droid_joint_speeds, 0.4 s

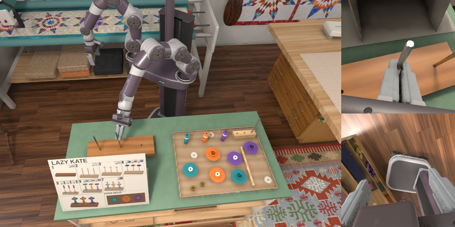R joints 58 -8 33 117 0 38 10, 205 -419 1030, 0 0 -100, -93 -38 0, 94. L joints -22 35 18 95 -106 25 -46, 597 73 990, 69 16 -71, 24 -97 1, 7. Torso joints 737. Base. Camera 993 588 2021, -53 -28 -80, -50 87 2

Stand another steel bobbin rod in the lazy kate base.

[0.00, 0.00, 0.00, 0.00, 0.00, 0.00, 0.00, 0.00, 0.00, 0.04, 0.08, -0.06, -0.13, 0.02, 0.14, 1.00, 0.000, 0.000, 0.000, 0.000]
